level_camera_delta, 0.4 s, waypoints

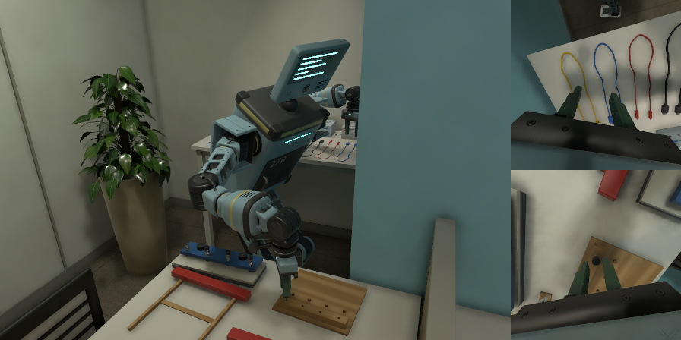R 51 725 879, 0 100 0, -12 0 99, 24. L 471 616 1929, 0 100 1, -61 -1 79, 50. Base. Camera 1547, -2 38 92, 100 5 0

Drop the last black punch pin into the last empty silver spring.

R499516500 L500500500
